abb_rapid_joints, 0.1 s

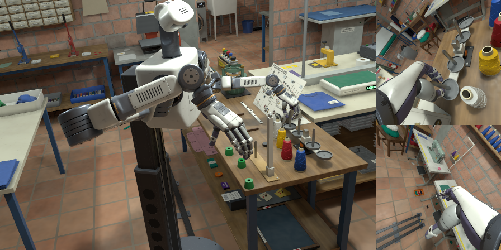R joints 65 110 -39 135 -92 78 -132, 358 -419 476, 0 -1 -100, 96 -29 0, 96, tips 15 -12 123, 21 106 124, 4 106 125, -13 107 122, -28 104 102. L joints -5 52 12 83 70 -56 -34, 479 552 118, 2 4 -100, -97 25 -1, 17, tips 15 -31 125, 24 -63 126, 6 -63 125, -10 -40 62, -22 -40 56. Torso joints 830. Base. Camera 549 -1262 976, -31 84 -44, 95 30 -10
T_ROB_R: MoveAbsJ [65.4,109.9,-38.7,134.6,-91.5,78.5,-132.0], vmax, fine, tool0;
T_ROB_R: g_MoveTo 96.0;
T_ROB_R: Set_thumb [15.0,-12.0,123.1];
T_ROB_R: Set_index [21.1,105.7,124.2];
T_ROB_R: Set_middle [4.0,106.3,125.3];
T_ROB_R: Set_ring [-12.5,106.7,121.6];
T_ROB_R: Set_little [-28.1,104.4,102.2];
T_ROB_L: MoveAbsJ [-5.3,52.2,12.2,82.7,70.1,-56.2,-34.3], vmax, fine, tool0;
T_ROB_L: g_MoveTo 17.1;
T_ROB_L: Set_thumb [15.1,-30.6,124.8];
T_ROB_L: Set_index [23.9,-62.8,125.6];
T_ROB_L: Set_middle [6.4,-62.6,125.1];
T_ROB_L: Set_ring [-10.2,-40.4,62.5];
T_ROB_L: Set_little [-21.7,-39.9,56.4];
Set_torso [830.2];
Set_base [0.0,0.0,0.0];

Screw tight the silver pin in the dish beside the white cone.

T_ROB_R: MoveAbsJ [65.4,109.9,-38.6,134.6,-91.5,78.6,-132.0], vmax, fine, tool0;
T_ROB_R: Set_thumb [14.9,-12.0,123.1];
T_ROB_L: MoveAbsJ [-7.9,45.7,15.8,92.0,43.4,-56.2,1.9], vmax, fine, tool0;
T_ROB_L: g_MoveTo 16.9;
T_ROB_L: Set_thumb [14.9,-30.3,124.7];
T_ROB_L: Set_index [23.8,-62.6,125.6];
T_ROB_L: Set_middle [6.4,-63.0,125.1];
T_ROB_L: Set_ring [-10.3,-39.9,66.1];
T_ROB_L: Set_little [-21.0,-39.4,58.1];
Set_base [-0.1,0.1,0.0];
